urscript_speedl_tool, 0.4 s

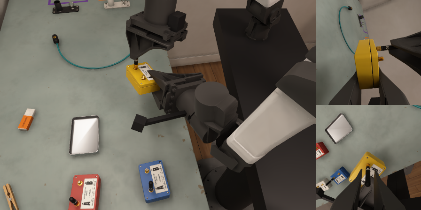R -42 381 395, -12 96 -25, 54 27 80, 22. L -10 435 365, -44 15 88, 11 -97 22, 28. Camera 559, 1 83 56, 100 -1 0

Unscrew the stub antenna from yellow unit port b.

speedl(in_tool([0.012, -0.014, 0.002, -0.01, 0.00, 1.58]), a=5) # right
rq_move(179) # right
speedl(in_tool([0.002, 0.000, 0.000, 0.00, 0.01, 0.00]), a=5) # left
rq_move(195) # left
